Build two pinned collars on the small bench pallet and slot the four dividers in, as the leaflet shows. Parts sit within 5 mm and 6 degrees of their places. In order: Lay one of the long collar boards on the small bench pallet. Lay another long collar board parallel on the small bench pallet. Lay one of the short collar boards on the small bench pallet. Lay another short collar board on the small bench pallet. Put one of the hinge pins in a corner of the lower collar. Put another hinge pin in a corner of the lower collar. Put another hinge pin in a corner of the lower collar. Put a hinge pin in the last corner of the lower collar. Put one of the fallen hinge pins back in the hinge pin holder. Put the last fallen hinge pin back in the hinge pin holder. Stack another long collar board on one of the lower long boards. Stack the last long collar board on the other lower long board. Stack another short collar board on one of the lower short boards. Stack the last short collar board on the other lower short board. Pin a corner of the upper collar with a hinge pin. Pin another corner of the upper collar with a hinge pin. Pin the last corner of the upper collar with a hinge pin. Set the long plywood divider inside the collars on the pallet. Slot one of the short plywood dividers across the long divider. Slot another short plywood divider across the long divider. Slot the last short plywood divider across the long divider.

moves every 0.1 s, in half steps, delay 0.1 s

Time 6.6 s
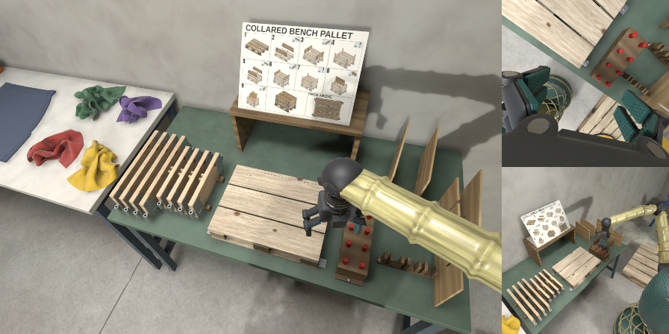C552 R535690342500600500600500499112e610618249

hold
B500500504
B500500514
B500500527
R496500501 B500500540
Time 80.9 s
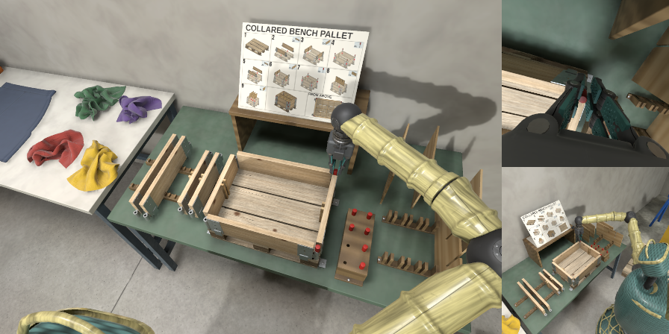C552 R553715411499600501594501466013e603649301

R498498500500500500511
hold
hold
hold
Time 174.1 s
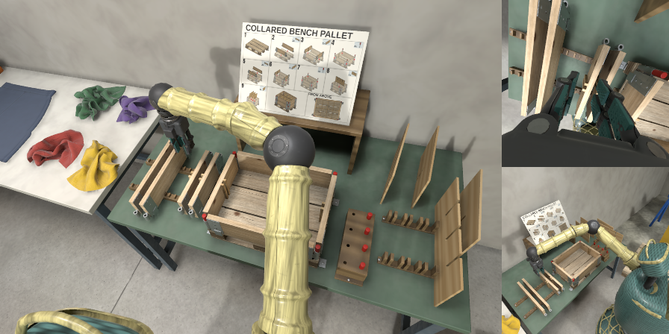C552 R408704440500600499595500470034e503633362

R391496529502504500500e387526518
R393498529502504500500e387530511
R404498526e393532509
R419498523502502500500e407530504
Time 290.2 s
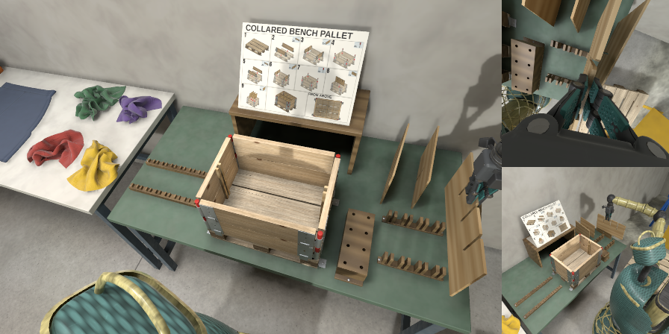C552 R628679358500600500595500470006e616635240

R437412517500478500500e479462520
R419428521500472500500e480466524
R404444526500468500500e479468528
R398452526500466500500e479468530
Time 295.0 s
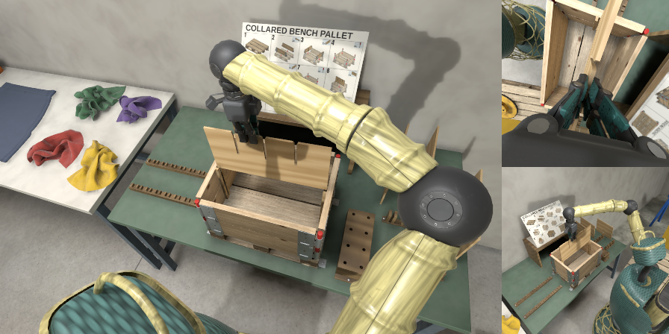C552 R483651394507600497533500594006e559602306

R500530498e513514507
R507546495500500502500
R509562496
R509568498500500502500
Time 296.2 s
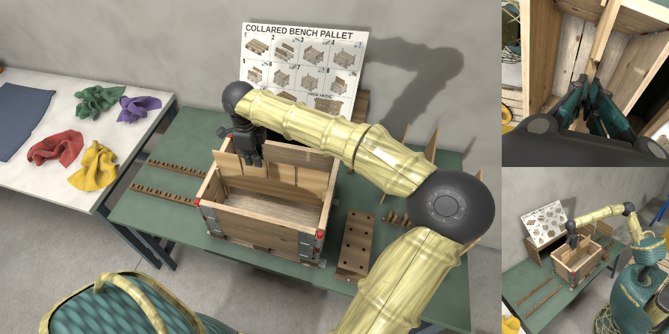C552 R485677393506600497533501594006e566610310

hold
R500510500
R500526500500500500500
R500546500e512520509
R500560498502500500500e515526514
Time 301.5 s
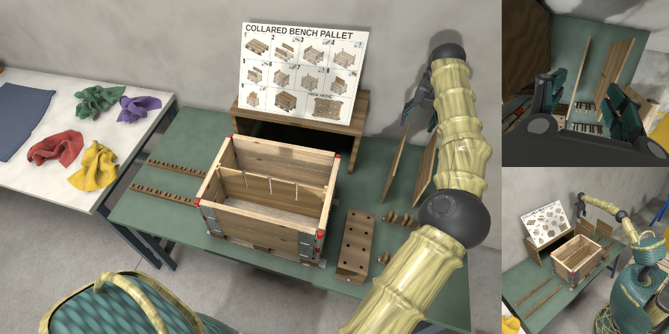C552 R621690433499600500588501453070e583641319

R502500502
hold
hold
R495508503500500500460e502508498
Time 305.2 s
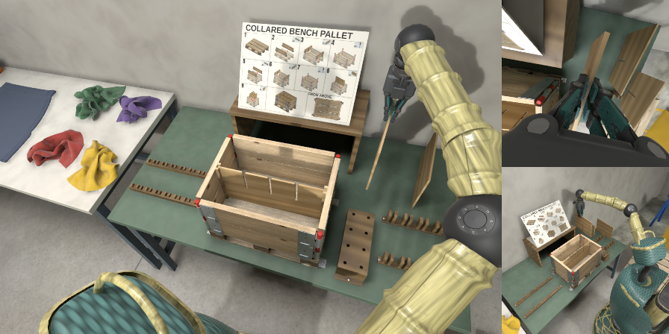C552 R585662422501600501590500457006e582618302

R431418470500498502500
R434426475e478464481
R444442477498498502500e485474484
R453460479
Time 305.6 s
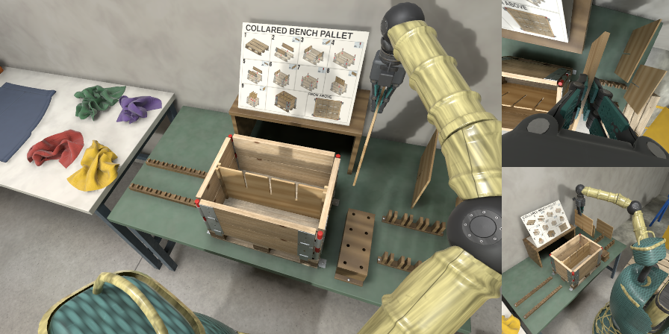C552 R573648416500600500591500458006e577610297

R459474483500498500500
R460482487500498500500
R455488490
R446494494
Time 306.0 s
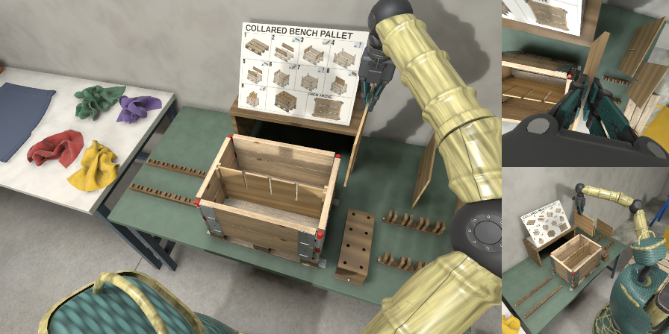C552 R565645413500600500591500459006e575605295

R425498495500498500500e483488502
R403496495500496500500e476484505
R391496494e470480508
R389496493500498502500e467478509
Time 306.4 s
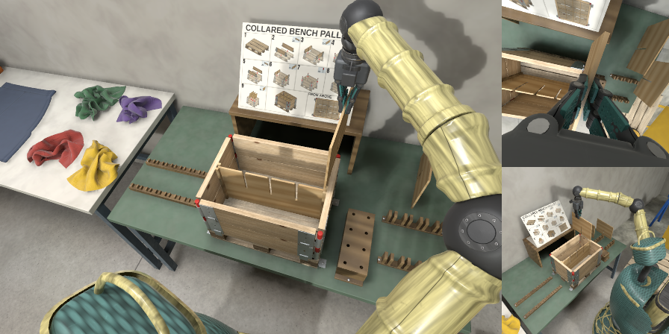C552 R546645412501600501592500461006e570602295

R389500493500496502500e463478510
R389498493e460480514
R385496493e457480517
R384496495498496500500e453480518
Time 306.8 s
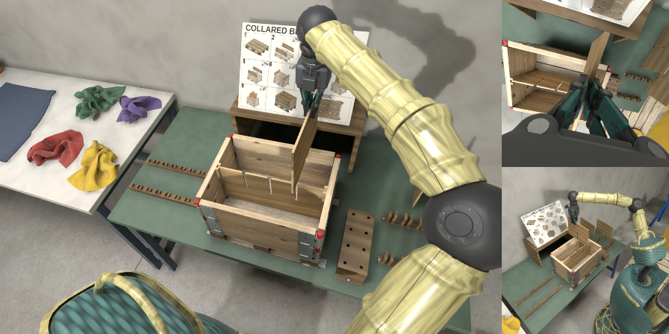C552 R522645410500600501593500462006e562597297

R386498495e450482520
R386498495500496502500e449484519
R389498493e449484519
R391496492500498500500e447486519
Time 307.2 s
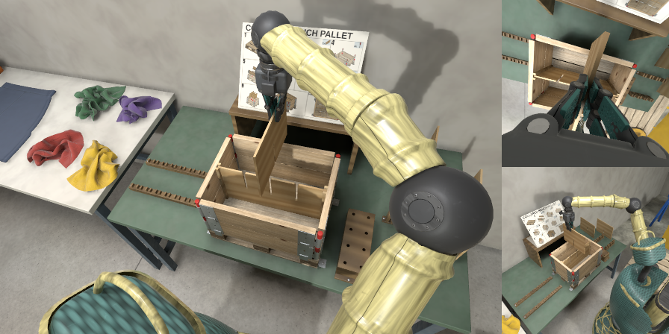C552 R494645409500600500594500465006e550593301

R399500494500498500500e449488519
R415502495502496500500e458490515
R441504497504498501500
R464506498504500499500
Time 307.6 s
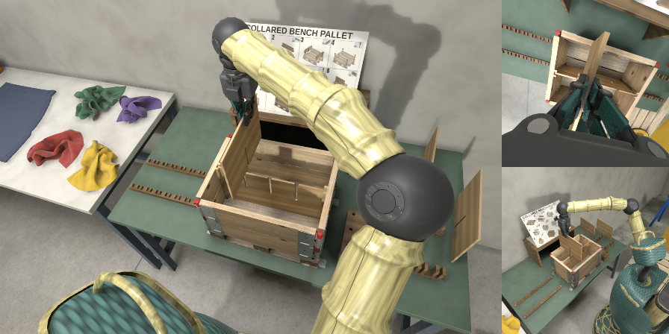C552 R479646408501600502594500466006e541590304

R484506498504500499500
R494504499
hold
hold
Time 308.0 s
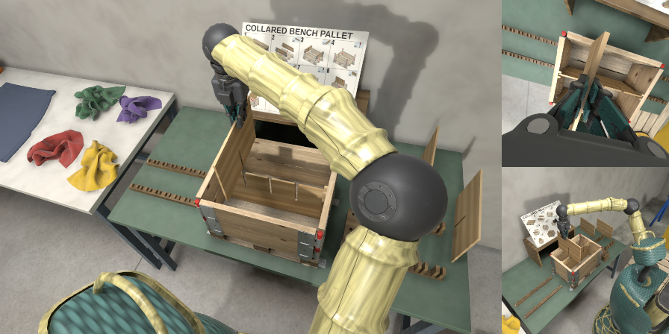C552 R477647408501600504594500466006e540590304

hold
hold
R502510498
R505518497500498500500
R504520493
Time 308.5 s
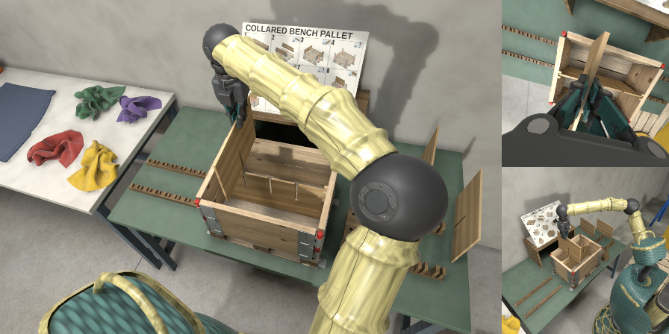C552 R477648408501600504594500467006e541590304

R501514488
R497512487
R494514490
R498530502496500501500e507512514
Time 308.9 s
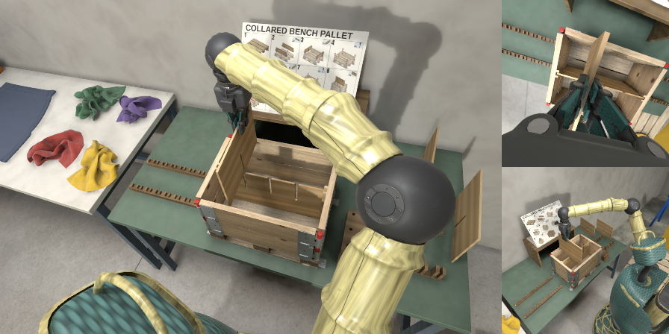C552 R477652406501600504594500467006e542589302

R502544511493500503500e508522526
R505562513493500503500e510526527
R506570510496500501500e511524525
R501566504e510518521
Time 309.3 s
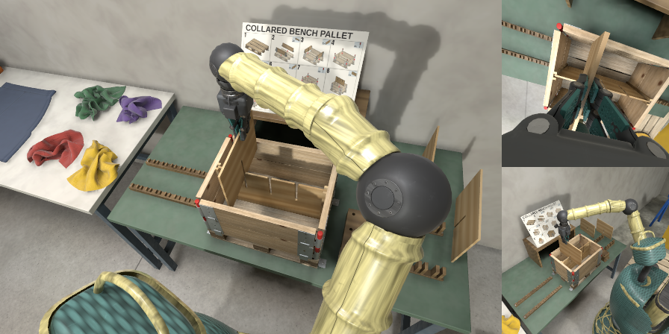C552 R478663408500600501594500467006e544594308

R498560502e509514516
R498550500e506512512
R500534498e505510507
R500518498
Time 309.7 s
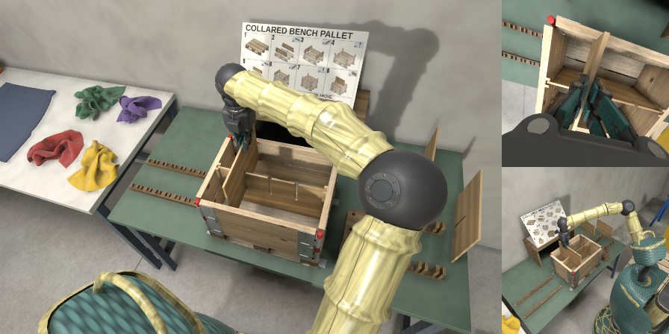C552 R478675408500600500594500467006e545597310

R500508500
R498504500
hold
hold
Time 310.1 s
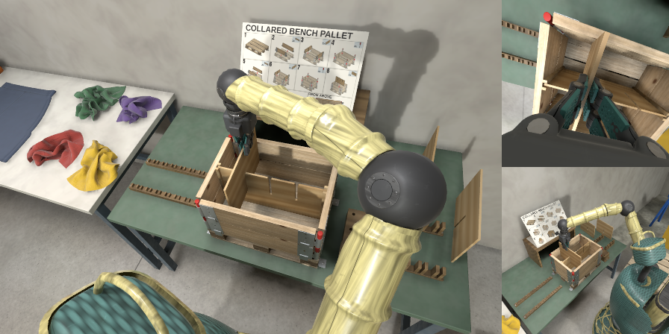C552 R478677408500600500594500467006e545597311

hold
R500510500
R500526500
R500546500
R500560500e506518518
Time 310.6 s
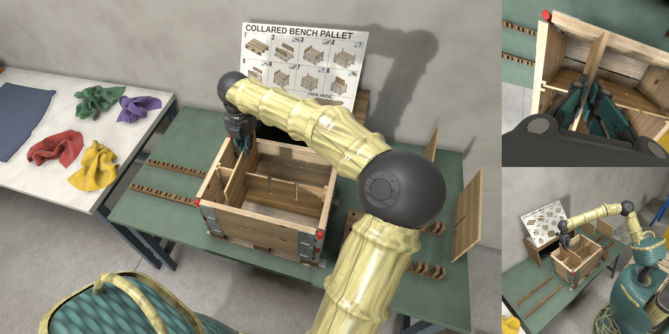C552 R478681408500600500594500467006e545598312

R500568498e508522520
R500564498e506518518
R498548498e503514515
R498530500
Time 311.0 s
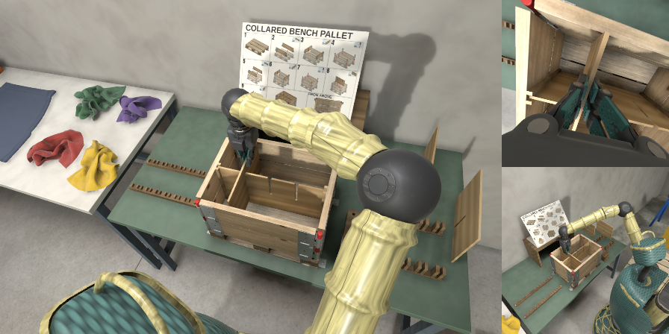C552 R478695408500600500594500467006e546602316

R500518500
R500512500
R498506500
R498502500500502500516
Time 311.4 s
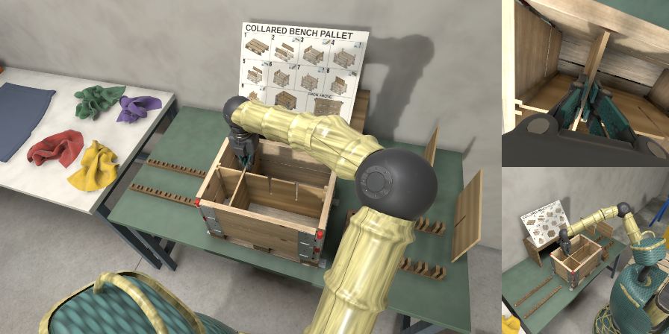C552 R478699408500600500594500467006e546603317

hold
hold
hold
hold
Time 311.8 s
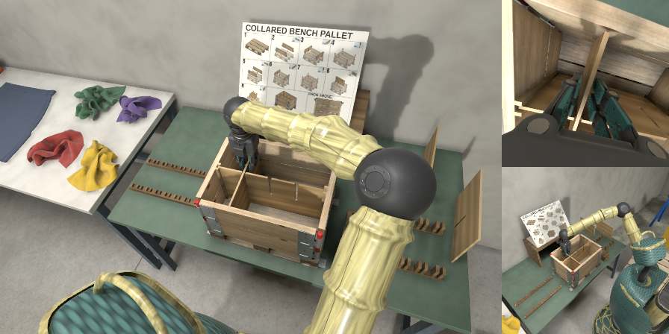C552 R478699408500600500594500466022e546603317

hold
hold
R500488500
R500472500
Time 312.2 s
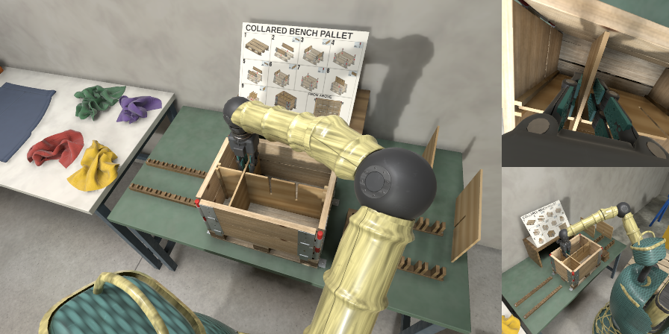C552 R478699408500600500594500466022e546603317

R506448499e505490485
R516434502500500500540e513488480
R544446506500500500540
R570470508500502500540
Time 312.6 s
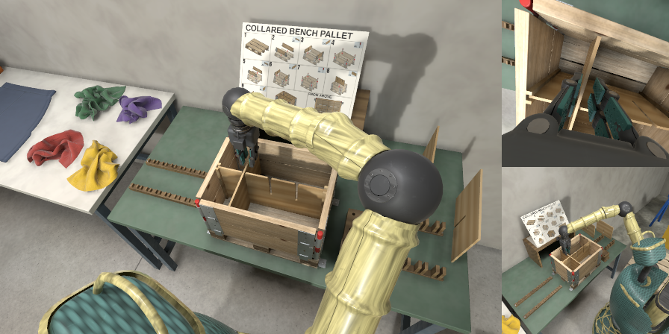C552 R480688408500600501594500466034e548600312

R594488511500502502525e550512476
R608496512e558520478
R612502513498502500500e558522480
R610502512e552520479
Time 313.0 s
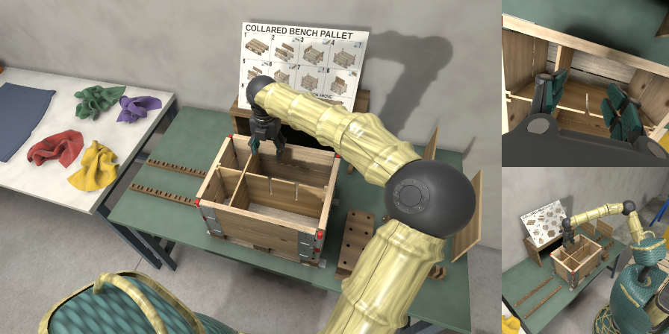C552 R501685411499600500594501466070e560604308

R612502513500504498500e550518478
R610502512e548520480
R612502511500502500500e546522479
R612502511500502500500e543522483
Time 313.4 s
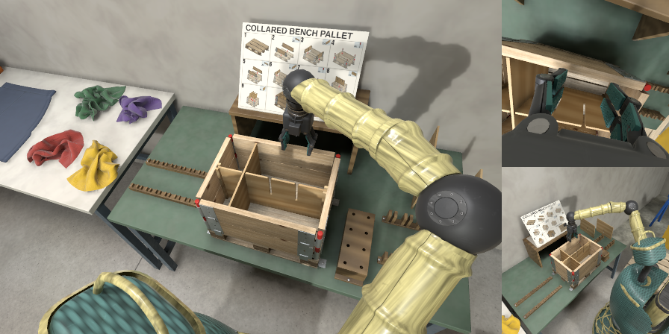C552 R525686413499600500593501464070e571608303

R612500511500504498500e540522484
R610500512e536524488
R610502512500502500500e533526491
R610502512500502500500e530526492
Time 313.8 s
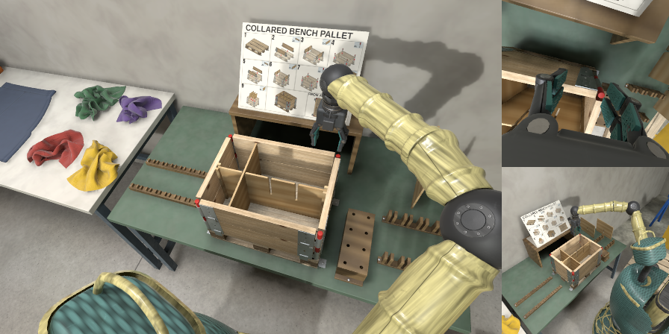C552 R549686416499600500592501462070e579614300

R608502514500502498500e527526498
R610504514500502498500e525528499
R612506513500502498500e522528501
R610506512500502498500e521530505
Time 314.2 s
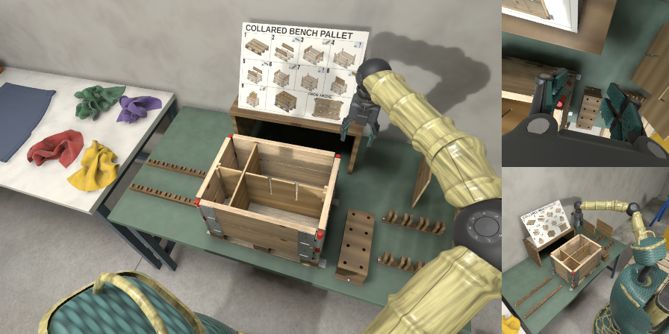C552 R573687419499600500592501460070e585620300

R610504512500502498500e519532508
R610506512500502498500e515532514
R610506512e513534517
R610504514500502498500e509538523
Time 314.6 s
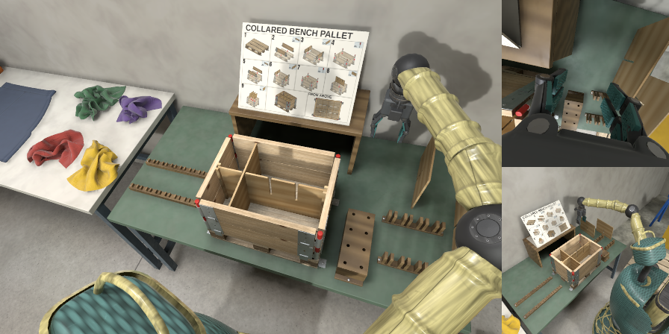C552 R598688422499600500591501459070e589627303

R608506514
R610506514500502498500
R610504514500502498500
R608504514500502498500
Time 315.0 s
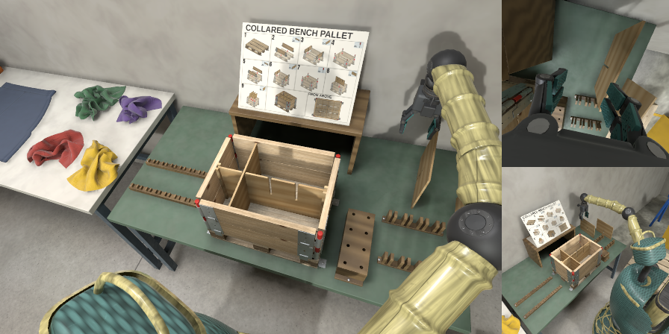C552 R622689425499600500591501458070e589637311

R597506514500502498500
R581504512500502498500
R559502509
R539500507
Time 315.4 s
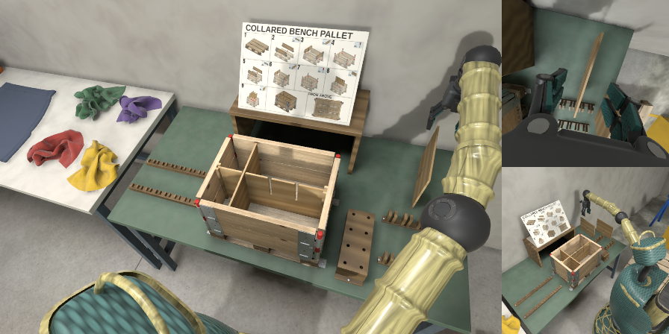C552 R642690427499600500590501457070e583651325

R520500504
R507500504
hold
hold
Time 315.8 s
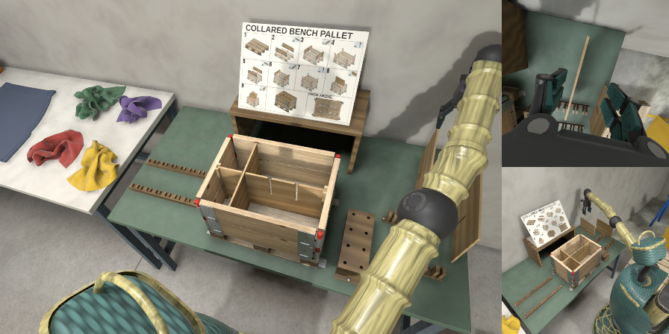C552 R646691427499600500590501457070e579657330

hold
R498498502
hold
hold
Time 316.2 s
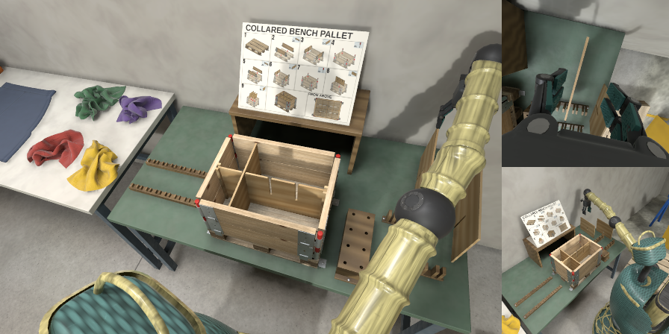C552 R646691428500600500590500457070e579657331

R498508502500500500460
R493522505500500500460
R486546507500500500460
R481562510500500500467
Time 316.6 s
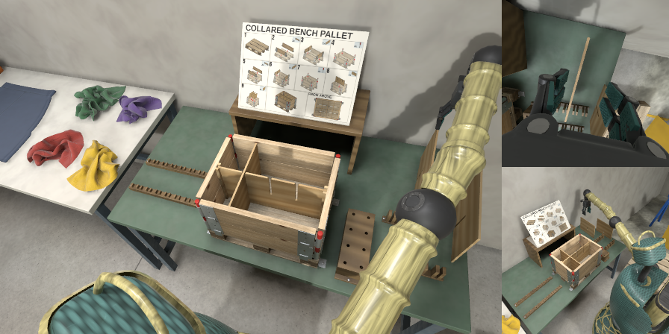C552 R645694428500600500590500457044e582655328

R484566509e527504473
R486566509e523512481
R493560505e518512484
R495552503e515514489
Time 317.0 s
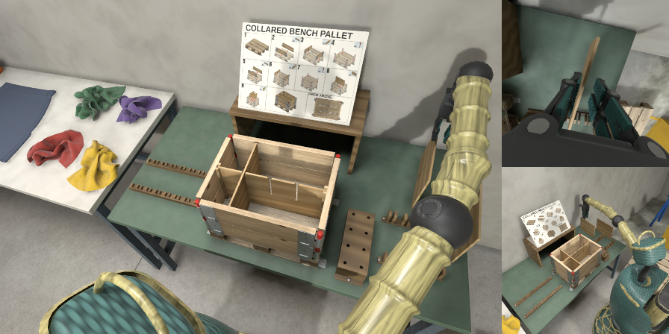C552 R642708430500600500590500457024e587657324

R498540500e513512489
R498532500
R500520500
R498510502
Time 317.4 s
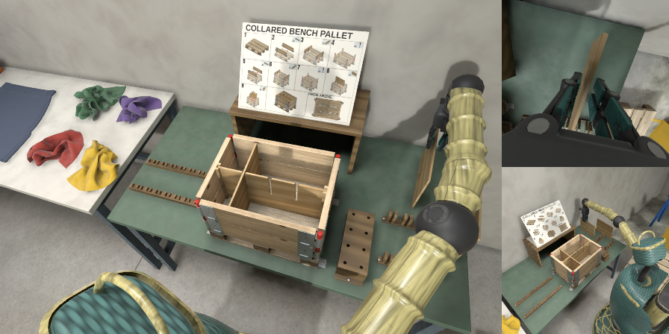C552 R642717430499600500590500457024e589660323

hold
R498500500
R500500500500502498476
hold
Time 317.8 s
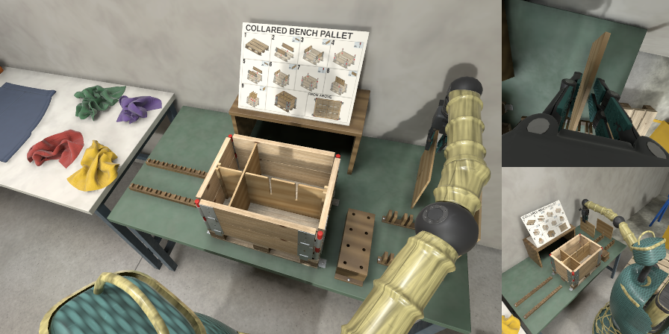C552 R642718431500600500590500456023e589660323

R498498500500500500500
hold
hold
hold
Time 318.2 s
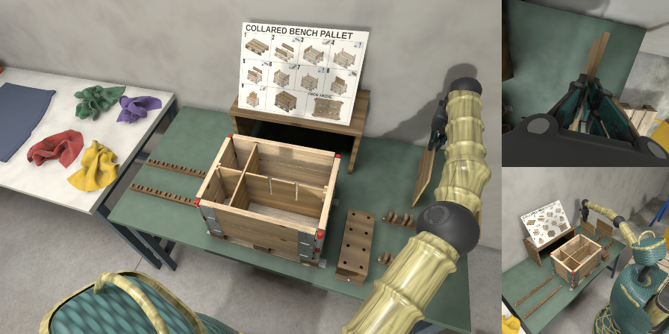C552 R642718431500600500590500456006e589659322

hold
R498484500
R498468500
R496442499
R488420497
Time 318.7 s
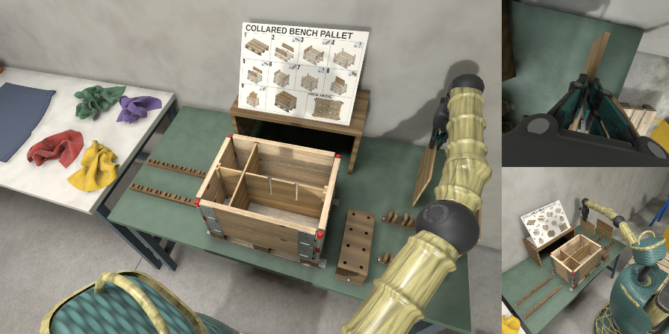C552 R642712430500600500590500456006e588657323

R468410495
R447412488500498500500
R429418486e506426454
R418424484500498502500e505430450
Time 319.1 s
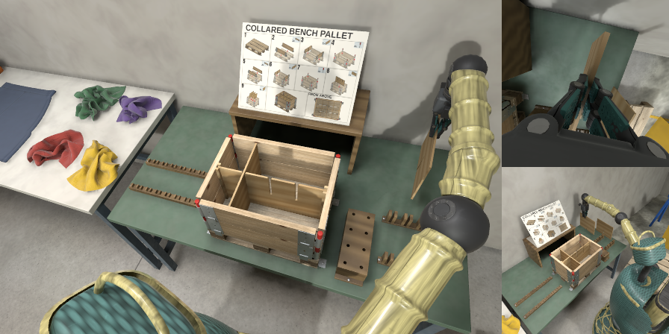C552 R632694428501600500590500457006e587643317

R411428484500498502500e500434455
R414428483e494438462
R414426483500498502500e489442467
R414428483498496502500e484448470
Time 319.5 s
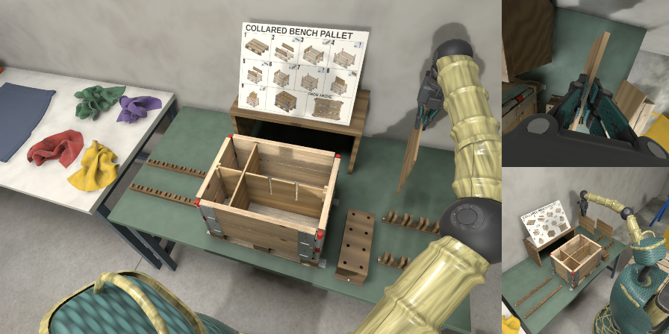C552 R614679425500600501591500458006e586629307

R414428483
R413428485500498500500
R413428485500498500500
R411428486e475458484
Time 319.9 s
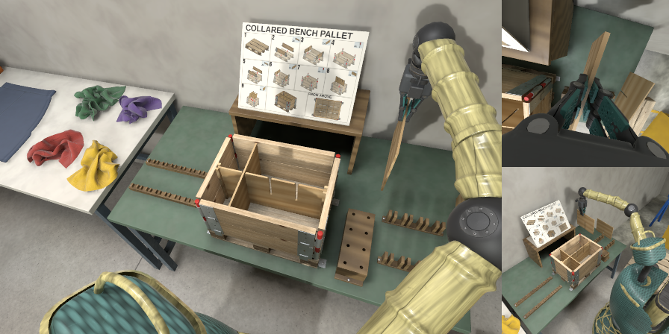C552 R593662420501600501592499460006e582618302

R411428486500498502500
R411432484500496502500
R406438481
R400450482498498502500e472464486
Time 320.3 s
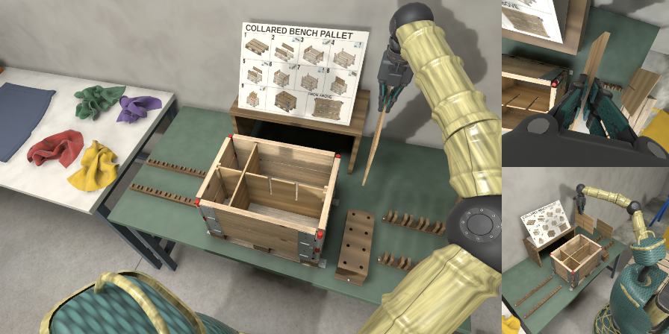C552 R576650417500600501592500461006e576609298

R396468481498496502500e478470487
R394484480e479472485
R390494477500498500500e476472486
R388496479500498500500e476474490
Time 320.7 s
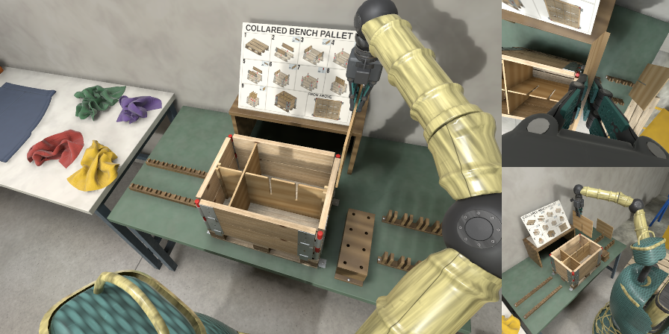C552 R554646413500600501593500463006e571602294

R388498479498496502500
R392500480
R392500480500498502500e469476499
R390498479e469478501
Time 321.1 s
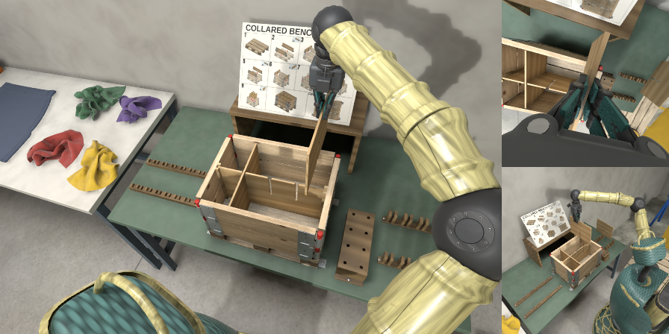C552 R530646408500600500594500465006e565596293

R390498479500498500500e465478502
R392500480e460480505
R400500482498498502500
R418502484497498503500
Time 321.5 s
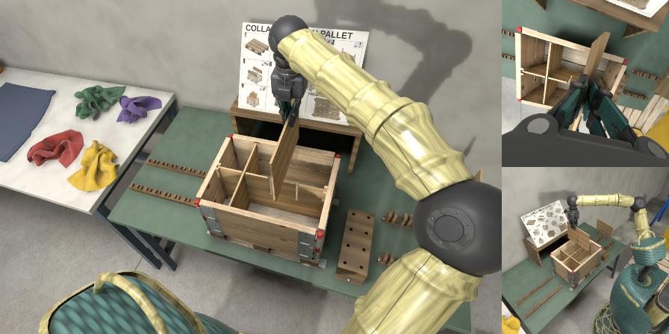C552 R507646403501600500594499466006e556591294

R443506489495498503500
R464508494495498503500
R482508498495500503500
R494506499
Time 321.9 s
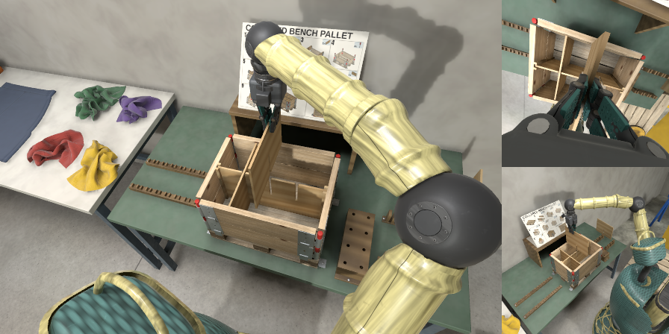C552 R498647402499600497594500467006e552590296

hold
hold
R500498500498500500500
hold
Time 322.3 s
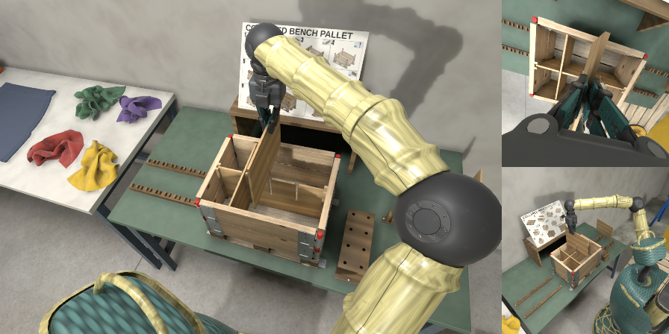C552 R498648402499600496594500466006e552590296

hold
R501510496
R501518494500498502500e514508503
R504518501e513510507
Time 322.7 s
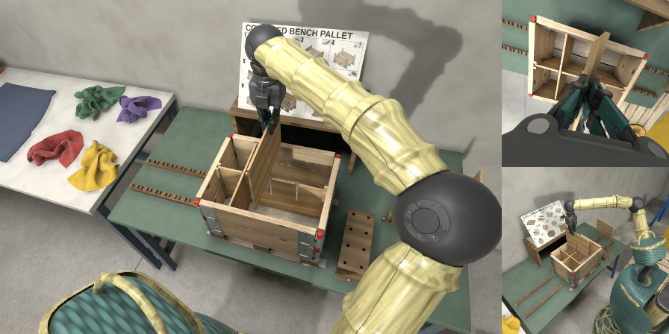C552 R498650401499600496594500467006e553591296

R504516509498500502500e506510512
R502514511
R500514508
R500524500502500498500
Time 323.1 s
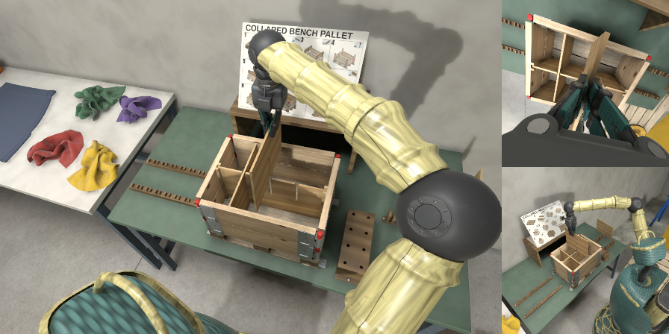C552 R499653403498600495594500467006e554593298

R496540489505500497500
R495556487505500497500e516504491
R494566488504500499500e519510498
R499568494e515512505
